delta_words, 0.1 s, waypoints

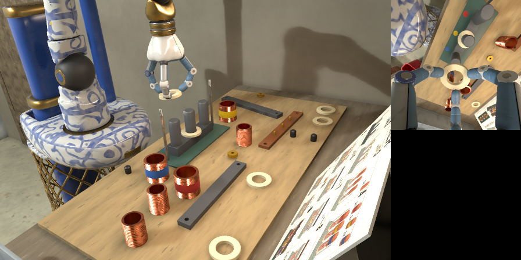R -89 299 795, -1 100 0, 82 1 -57, 48, tips 0 -33 138, 27 16 135, -27 15 134. Base. Camera 498, -4 46 89, 100 9 0

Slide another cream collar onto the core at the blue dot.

R down 56 ccw 1 close 15t500508497i490494495m509495496 B500500500
